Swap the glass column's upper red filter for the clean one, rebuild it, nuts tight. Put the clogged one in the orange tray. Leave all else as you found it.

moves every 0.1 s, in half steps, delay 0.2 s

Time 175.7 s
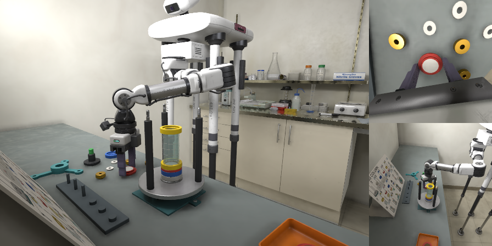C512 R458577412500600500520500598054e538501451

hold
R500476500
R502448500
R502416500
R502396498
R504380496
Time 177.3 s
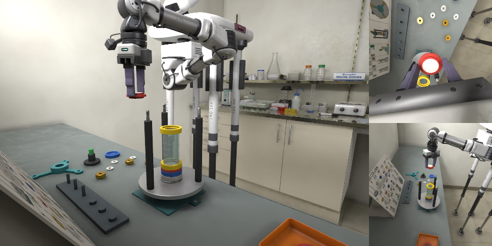C512 R474514400500600500520500598054e540472459

R593502428
R579514441
R556528457
R530552475
R511570489
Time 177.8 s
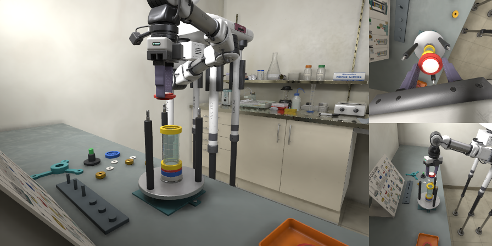C512 R495516384500600500520500598054e542476459

R500568498
R498550500
R498528502
hold
hold
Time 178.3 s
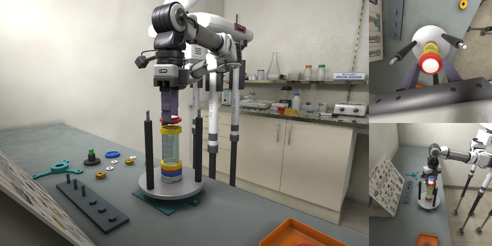C512 R496530383500600500520500598054e544483458

hold
R500502500
R500506498
R500508498
R500510500
R500510500
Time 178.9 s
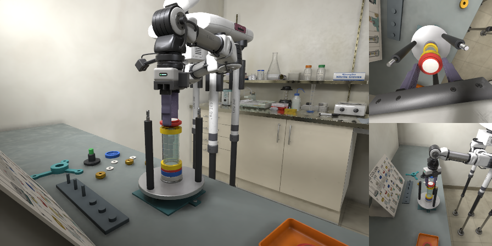C512 R496531383500600500520500598054e544484458

R500510500
R500506500
hold
hold
R500500500500500500514
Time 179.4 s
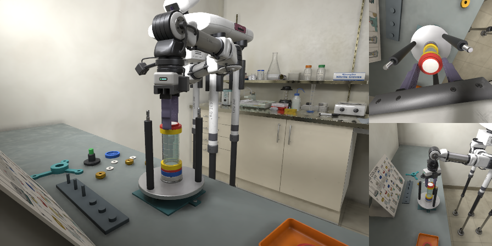C512 R496533383500600500520500598054e545484458

hold
hold
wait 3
R500496500
R500478500
R500454500
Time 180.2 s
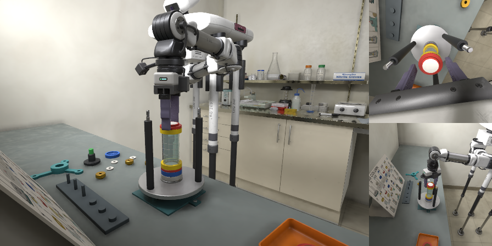C512 R496533383500600500520500598068e545484458

R500430502
R498420504500500500504
R487430515
R471454532
R449478556
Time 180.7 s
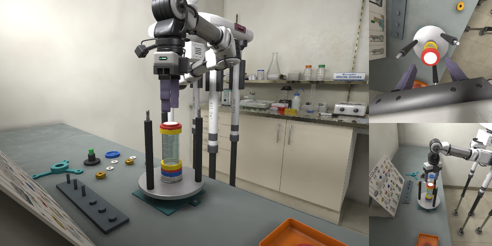C512 R496518384500600500520500598068e542477459

R429492576
R418500587
R416504591
R414504593
R411504595
